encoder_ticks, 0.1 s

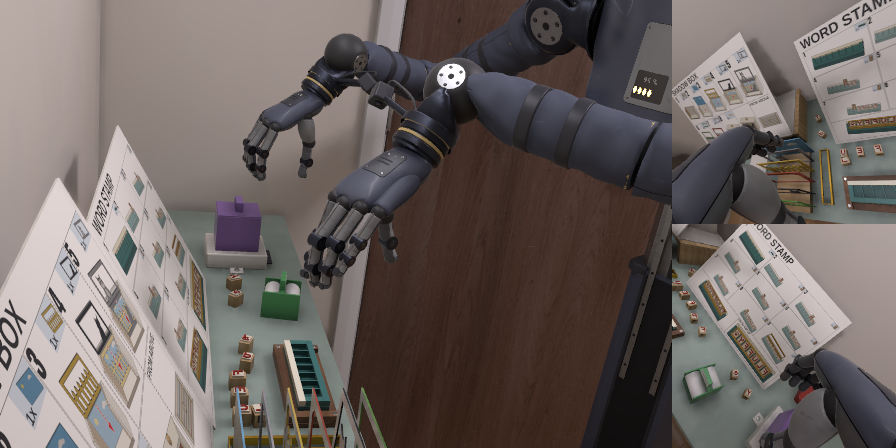R joints -23 55 26 119 50 -66 17, 429 -459 206, 3 -1 -100, 100 -9 3, 66, tips 15 6 124, 21 87 126, 4 87 125, -12 87 122, -28 92 108. L joints 71 6 -77 80 34 -84 71, 608 -61 238, 0 0 -100, -100 0 0, 96, tips 15 12 123, 21 -106 124, 4 -106 125, -13 -107 122, -28 -104 102. Torso joints 811. Base. Camera 1130 504 564, -62 -71 -35, -78 62 12
1786,2675,2340,3397,2617,1298,2238,66,15,6,124,21,87,126,4,87,125,-12,87,122,-28,92,108,2851,2115,1167,2956,2437,1096,2851,96,15,12,123,21,-106,124,4,-106,125,-13,-107,122,-28,-104,102,811,0,0,2048

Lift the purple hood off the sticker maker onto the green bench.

1779,2653,2351,3377,2583,1312,2251,45,15,18,124,21,76,126,4,75,125,-12,75,122,-28,75,109,2851,2115,1167,2956,2437,1095,2851,96,15,12,123,21,-106,124,4,-106,125,-13,-107,122,-28,-104,102,811,0,0,2048
